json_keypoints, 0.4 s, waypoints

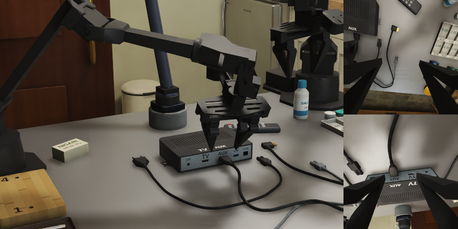R 322 -55 64, -35 0 -94, -17 -98 6, 55. L 344 133 200, -1 7 -100, 0 100 7, 66. Camera 1221 -717 514, -81 48 -33, 52 86 -1
{"right": {"points": [363.6, -54.3, 176.8, 327.8, -17.5, 62.0, 315.2, -91.6, 66.8]}, "left": {"points": [345.8, 125.4, 319.8, 343.9, 176.3, 203.0, 344.2, 90.5, 197.2]}}

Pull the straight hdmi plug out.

{"right": {"points": [356.9, -41.8, 154.1, 317.4, -11.4, 41.1, 309.7, -68.9, 43.3]}, "left": {"points": [345.8, 125.1, 319.9, 344.0, 176.1, 203.1, 344.2, 90.3, 197.3]}}
